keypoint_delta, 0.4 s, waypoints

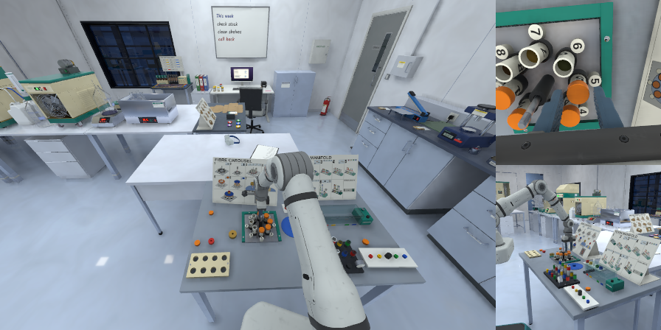R 69 778 591, 0 100 0, -4 0 100, 37. Base. Camera 857, 0 60 80, 100 0 0

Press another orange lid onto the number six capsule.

R431455509523500498499500504 B500500500
